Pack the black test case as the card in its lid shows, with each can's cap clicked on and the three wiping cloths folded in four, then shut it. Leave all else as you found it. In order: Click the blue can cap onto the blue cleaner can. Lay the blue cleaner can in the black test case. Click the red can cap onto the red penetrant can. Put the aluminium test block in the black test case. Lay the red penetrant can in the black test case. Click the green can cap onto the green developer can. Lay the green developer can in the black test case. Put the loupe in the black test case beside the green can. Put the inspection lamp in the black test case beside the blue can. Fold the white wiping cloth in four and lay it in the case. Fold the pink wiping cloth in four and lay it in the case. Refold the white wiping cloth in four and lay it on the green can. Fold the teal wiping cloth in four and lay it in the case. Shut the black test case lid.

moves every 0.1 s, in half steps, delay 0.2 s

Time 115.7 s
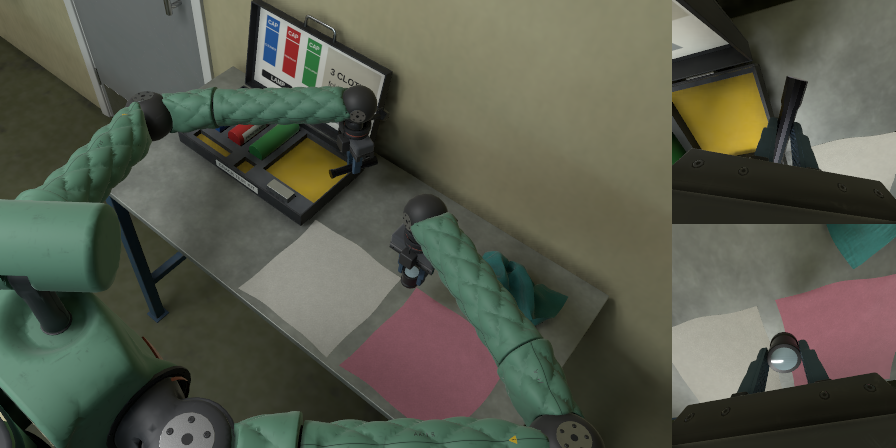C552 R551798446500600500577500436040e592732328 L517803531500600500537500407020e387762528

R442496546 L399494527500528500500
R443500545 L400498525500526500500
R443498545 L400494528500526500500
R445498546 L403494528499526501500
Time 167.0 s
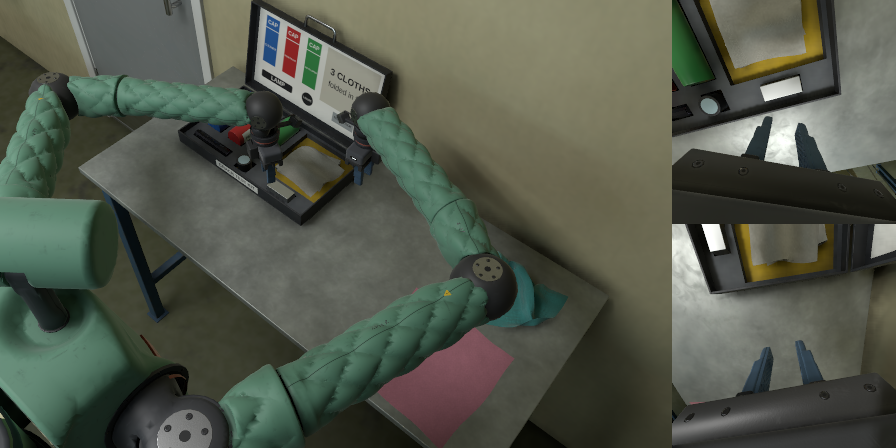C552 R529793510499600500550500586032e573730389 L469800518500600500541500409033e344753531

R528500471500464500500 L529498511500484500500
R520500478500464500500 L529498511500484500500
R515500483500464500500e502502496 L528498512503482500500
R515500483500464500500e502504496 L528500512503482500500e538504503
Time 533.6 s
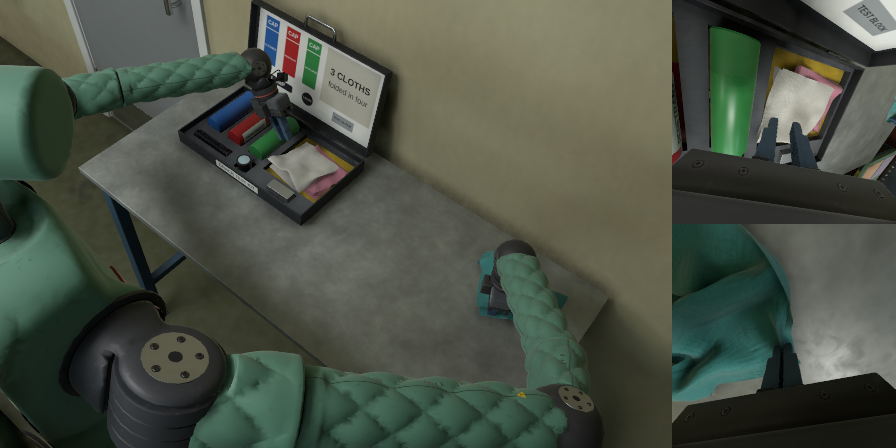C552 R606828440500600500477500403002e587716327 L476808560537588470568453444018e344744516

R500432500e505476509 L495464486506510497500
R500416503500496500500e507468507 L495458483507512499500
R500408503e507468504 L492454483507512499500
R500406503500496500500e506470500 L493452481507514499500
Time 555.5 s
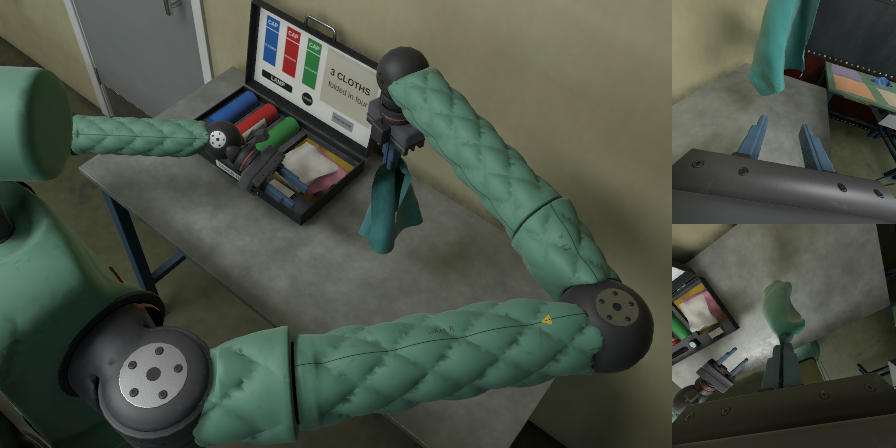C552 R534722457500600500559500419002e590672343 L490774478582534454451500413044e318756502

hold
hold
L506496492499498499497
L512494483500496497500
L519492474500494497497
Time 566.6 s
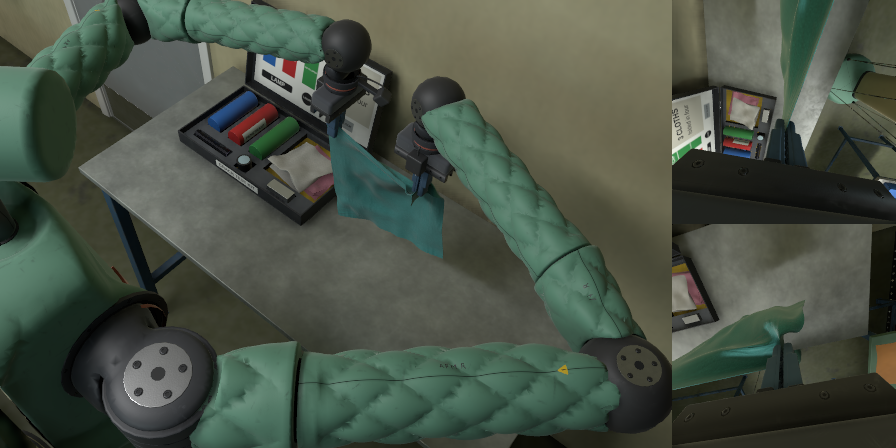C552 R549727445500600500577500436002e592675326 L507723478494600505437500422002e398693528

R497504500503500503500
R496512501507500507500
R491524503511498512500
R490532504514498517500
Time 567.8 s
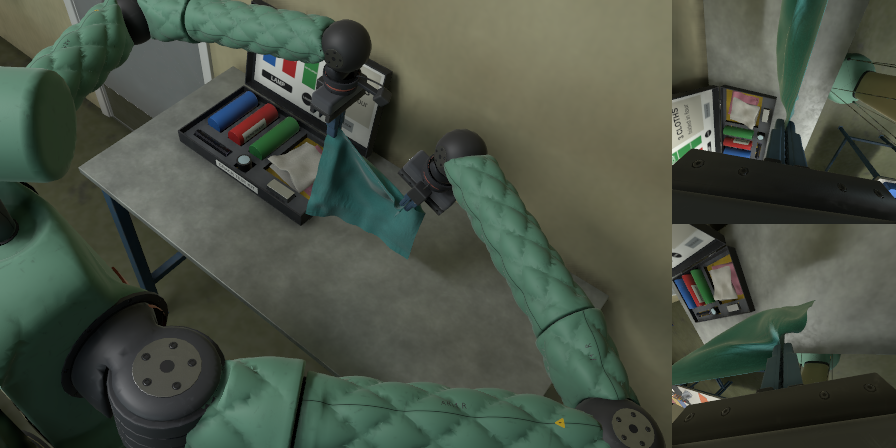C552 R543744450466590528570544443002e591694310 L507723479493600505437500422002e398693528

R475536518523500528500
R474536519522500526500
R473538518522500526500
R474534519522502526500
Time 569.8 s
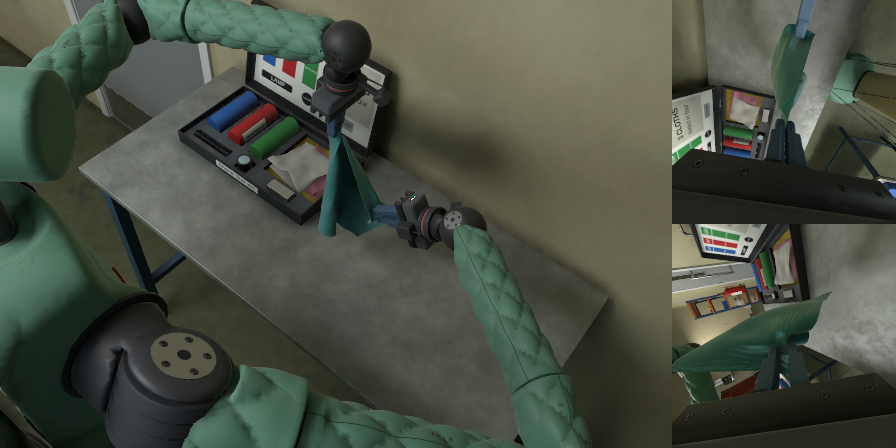C552 R532762459433550554539587468034e586718304 L507723479493600505437500422002e398693528

hold
hold
R500494497
R504490493
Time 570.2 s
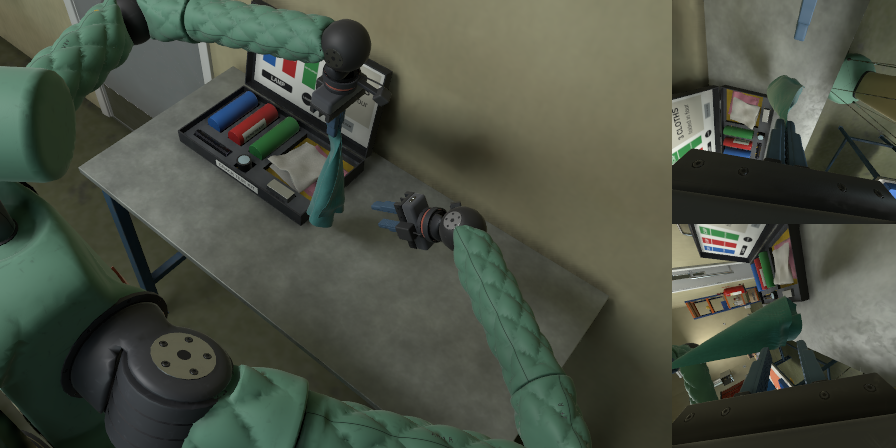C552 R532762459433550554539586468036e586718304 L507723479494600505437500422002e398693528

R512484486
R519480482
R523478478e502488490
R523478478
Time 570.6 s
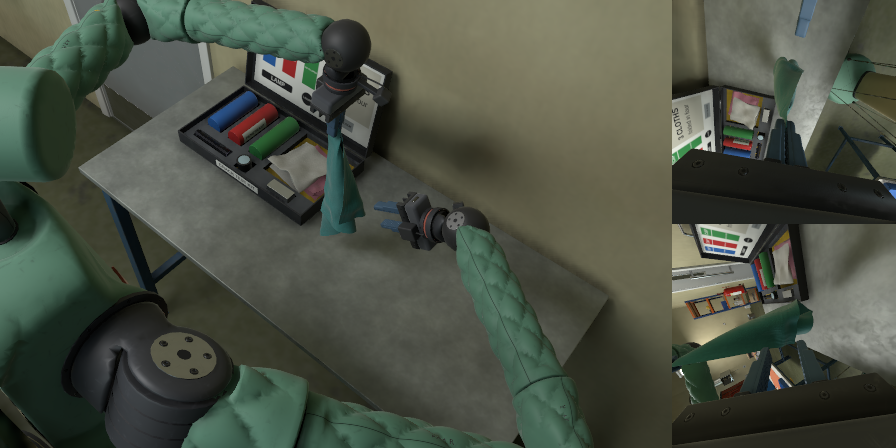C552 R534760457433550554539586468036e586716301 L507723479494600505437500422002e398693528

R515484486
hold
hold
hold
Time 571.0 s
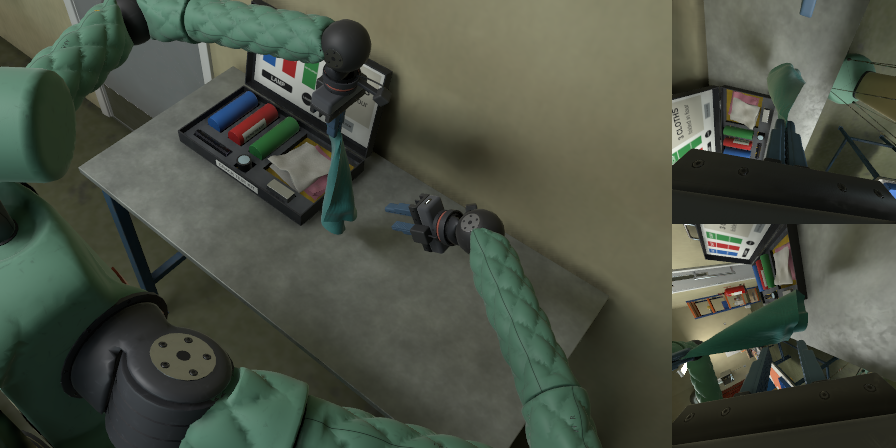C552 R539757453433550554539586468036e586714298 L507723479494600505437500422002e398693528

hold
R496496498
R494496500
hold
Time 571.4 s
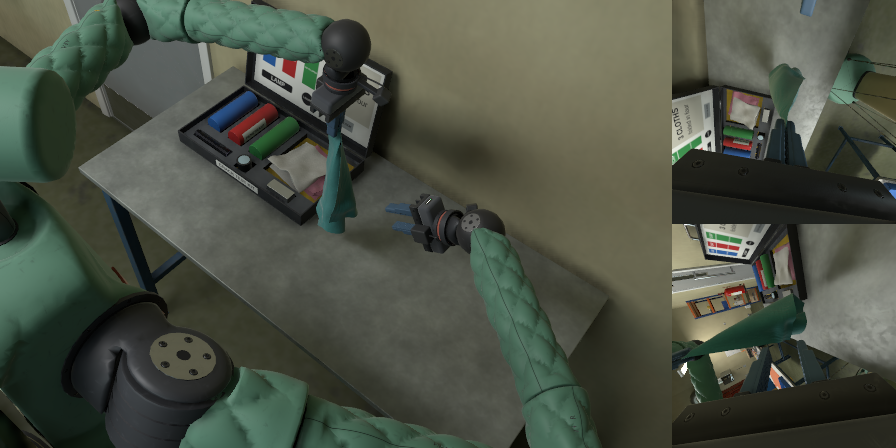C552 R539757453433550554539586468036e586714298 L507723479494600505437500422002e398693528

hold
hold
hold
hold
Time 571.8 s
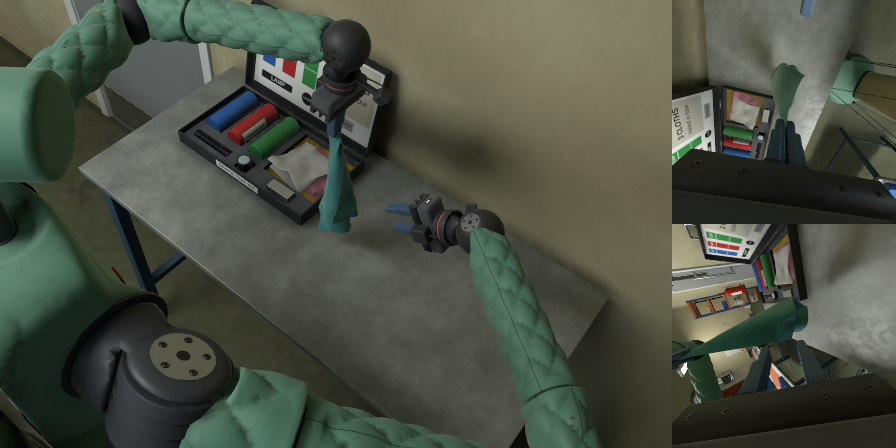C552 R538757453433550554539586468036e586714298 L507723479494600505437500422002e398693528

hold
R497498500504498496500
R499500499509496495500
R502502496514492492500
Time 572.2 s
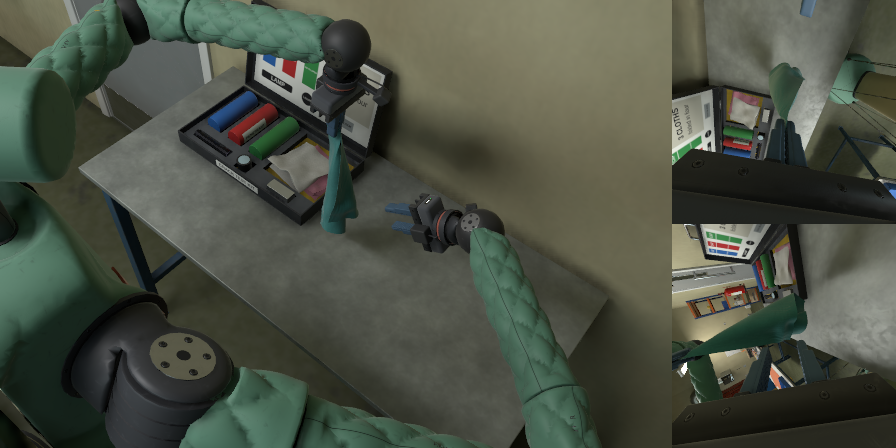C552 R538757454433550554539586468036e586714298 L507723479494600505437500422002e398693528

R504502496519490488500
R506506495523488484500
R506506495525488482500
R507506496527488482500
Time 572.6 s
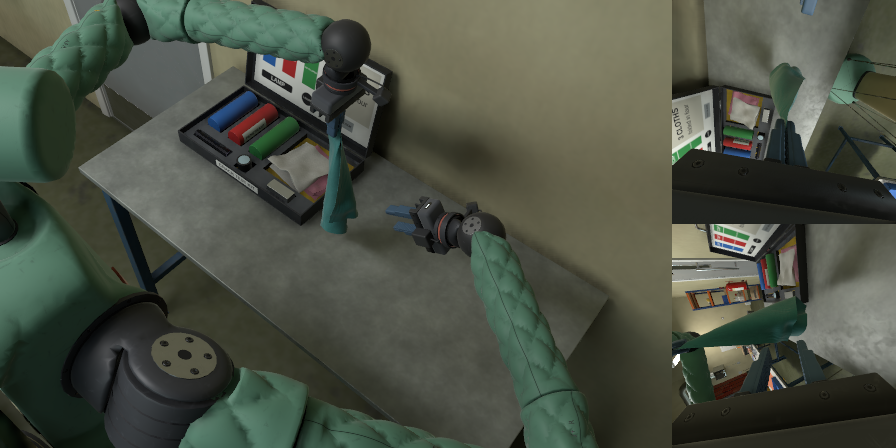C552 R540758453433549556547586481036e585716296 L507723479494600505437500422002e398693528

R507506496527486482500
R506508495527486482500
R506506495527486482500e494520503
R506506495526488481500
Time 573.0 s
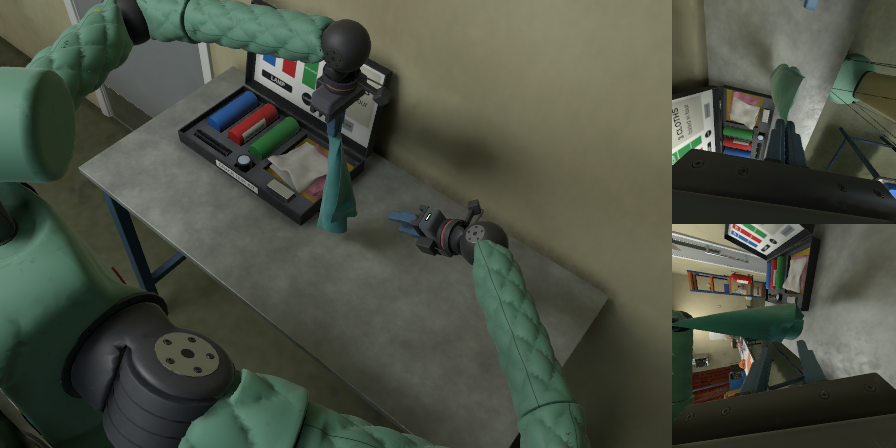C552 R542760452434546559559581503036e583720293 L507723479494600505437500422002e398693528

R507504496526488481500
R506508495527486482500
R506508495527486482500
R506506495527486482500
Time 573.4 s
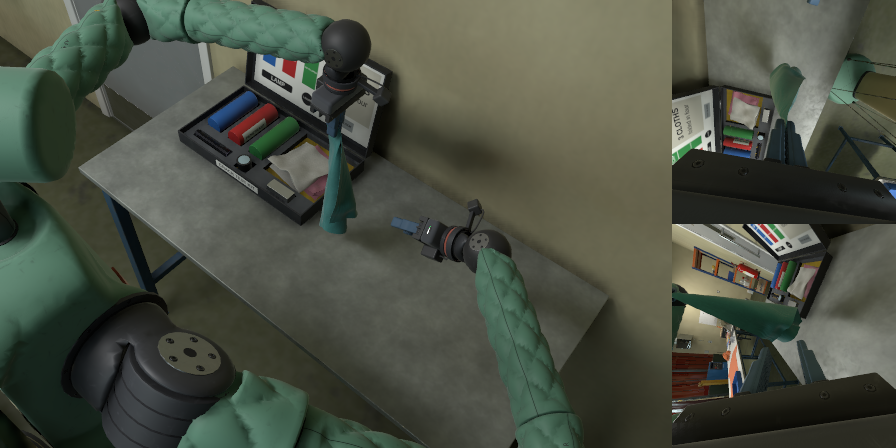C552 R544762451434543561567570523036e582723291 L507723479494600505437500422002e398693528

R506504495526486481500
R506506495525486482500
R507508496527486482500e493524507
R509508495527488482500
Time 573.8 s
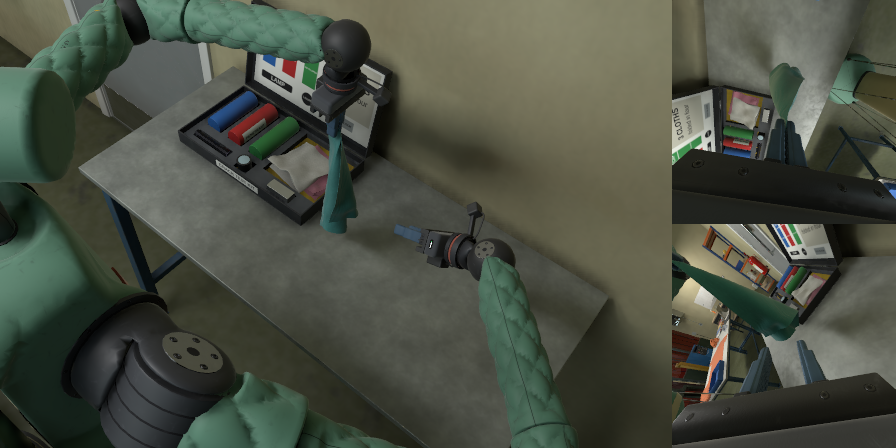C552 R546764450433540562572554543036e580728289 L507723479494600505437500422002e398693528

R507506493527488482500
R504506493527486482500
R506506495527486482500
R506506495526486481500
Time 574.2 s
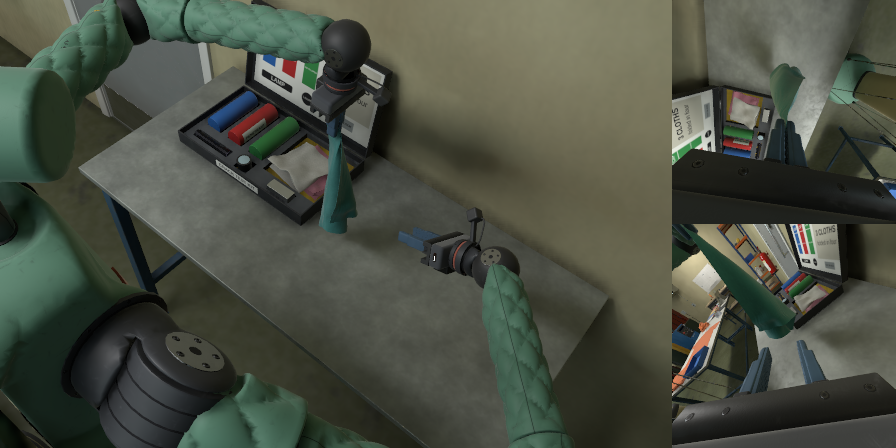C552 R548766449431536563573535559036e578732288 L507723479494600505437500422002e398693528

R506506495525488482500
R504504496524488485500
R503504494520490486500
R502502496516492488500e497516514
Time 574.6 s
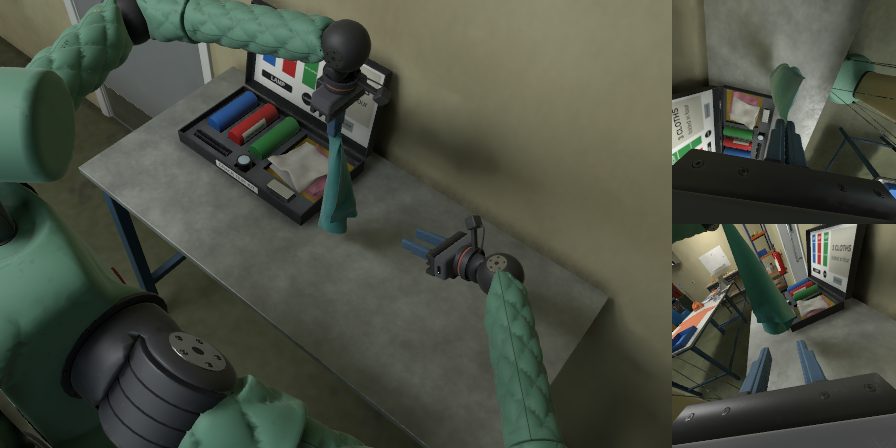C552 R550768448430533563569513571036e575737287 L507723479494600505437500422002e398693528

R500500497512494492500
hold
hold
R497496500
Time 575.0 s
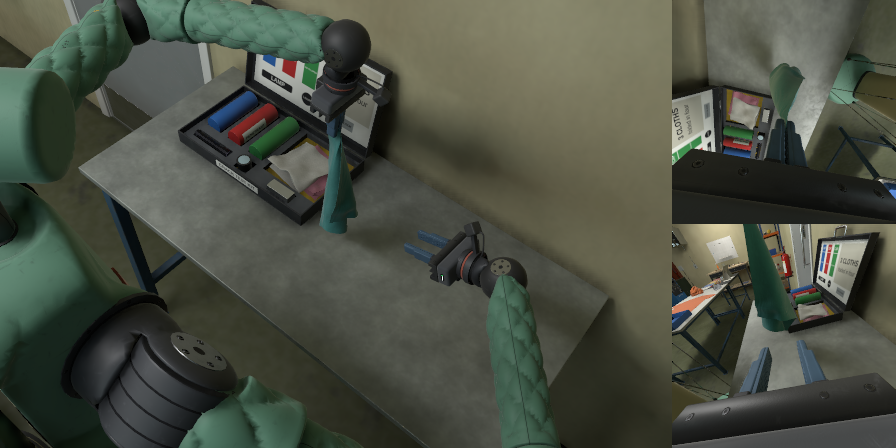C552 R551769447428531562566500575036e575738287 L507723479494600505437500422002e398693528

hold
R497498500500500500497
L496498498500496500500e507492499
R494496500500500500497 L496498498500490500500e506478500
R491496503500502500500 L497496500500482500500e504464502
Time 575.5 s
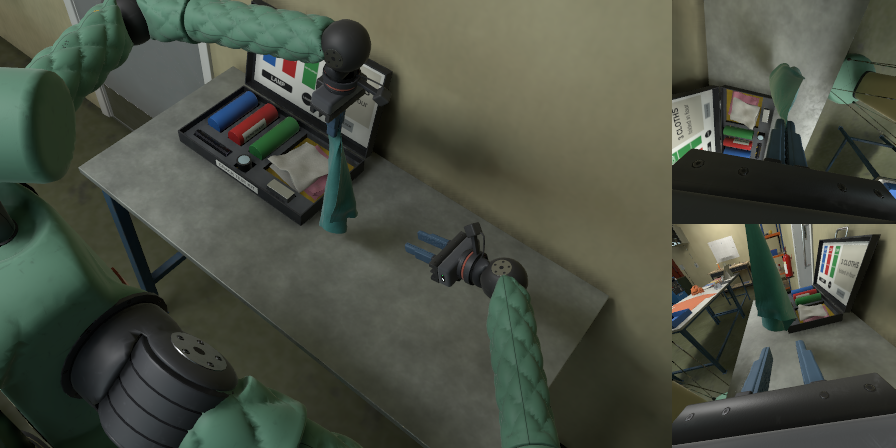C552 R551769447428531562566500575033e575738287 L507723479493600505438500422002e398692528

R490496504 L497496500500476500500e506456500
R490498504 L497496500500470500500e501456501
R490496504500502500500 L496496501500466500500
R489498505 L496496501500464500500
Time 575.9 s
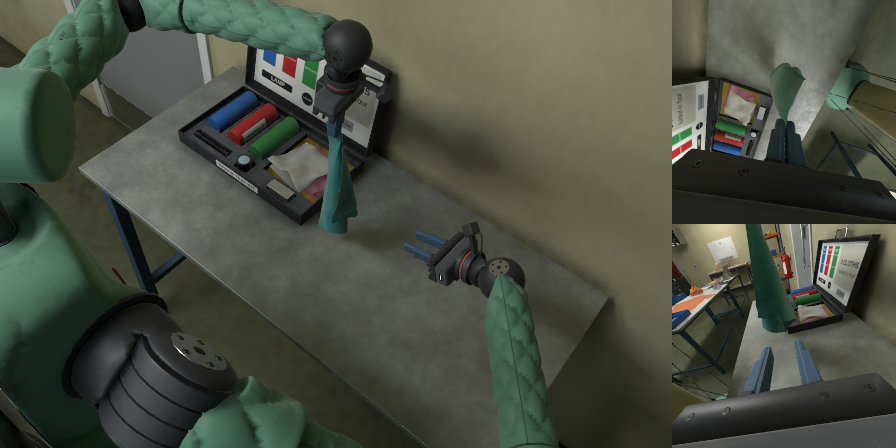C552 R550769448429531563566500575031e575738287 L507723479492600504452500413002e397683529

R490496507500502500497 L497496500500464500500
R490496507500502500500 L496498498500466500500e507500499
R489496505 L496498498500466500500
R489496505501502499500 L496496498500466500500
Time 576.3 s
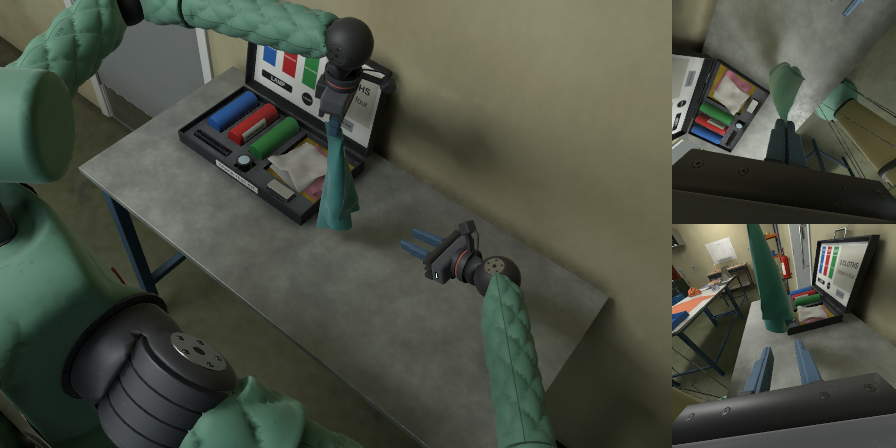C552 R548769449430531564567500574031e575739288 L507723479491600502476500403002e397682529

R489496505501504499500 L497496497500464500500
R489498505 L496496498500464500500
R489498505 L497496500500464500500
R489496505500502500500 L497498500500466497500
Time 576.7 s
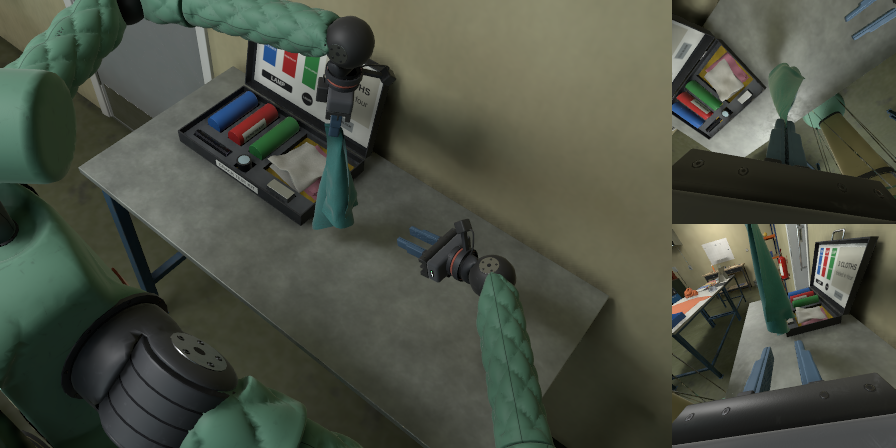C552 R546769450431531566569500573028e574740288 L507723479491600500502500400002e397682529

R490496504 L497498500500466497500
R490498504499502499500 L496496498500466500500
R489498505499502499500 L496496498500464500500
R489496505500502500500 L497498500500464500500
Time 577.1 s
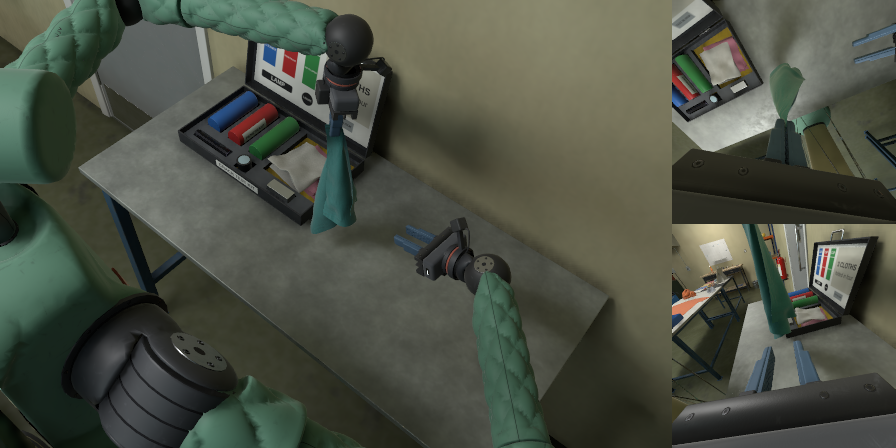C552 R545769451432531566570500572028e574740289 L507723479492600498527500404002e396682529

R489496505500502500500e501504516 L497498500500466500500
R490498507500502500500 L496496498500466500500
R490498504500502500500 L496496498500466500500
R489498505500502500500 L496498498500464500500e504500499
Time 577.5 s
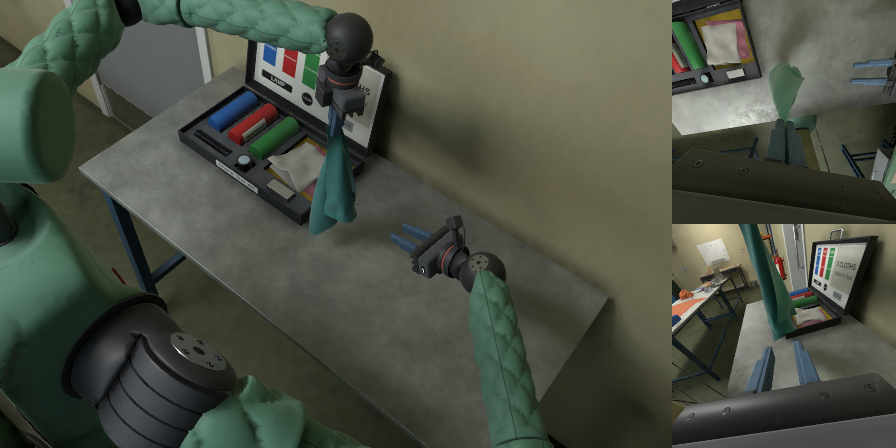C552 R543769453433531567571500571028e575740289 L507723479492600496550500414002e395683529

R489494505 L497498500500466500500
R489496505500502500500 L497496500499466499500
R489498505500504500500 L496500498499464499500
R490496507 L496496498500466500500
